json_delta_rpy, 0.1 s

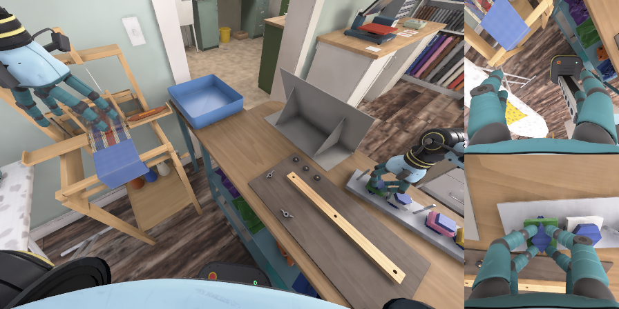R 458 -493 66, 0 0 -100, -66 -75 0, 9, tips 19 -13 130, 19 12 130, -19 13 130, -19 -13 131. L 362 359 363, 0 0 -100, 0 -100 0, 112, tips 19 66 131, 19 -66 131, -19 -66 131, -19 66 131. Base. Camera 128 8 579, 62 7 -78, 11 -99 0

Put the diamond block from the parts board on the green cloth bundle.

{"right": {"grip": 0.13}}
